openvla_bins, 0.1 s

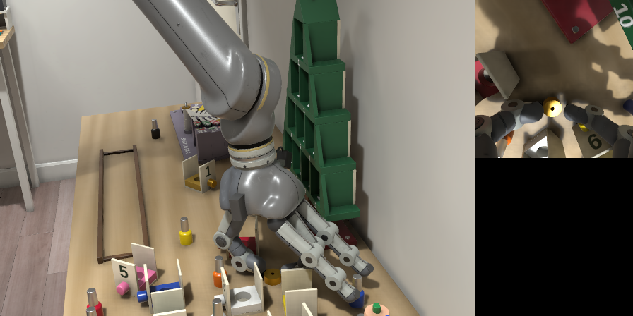R 52 164 850, 18 91 37, 86 4 -51, 25, tips 0 -25 158, 30 122 159, 0 23 160, -30 124 157. Camera 513, -6 -91 -41

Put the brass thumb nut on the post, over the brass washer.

128 128 128 128 128 128 30 128 132 128 128 128 128 128 124 128 128 128 128
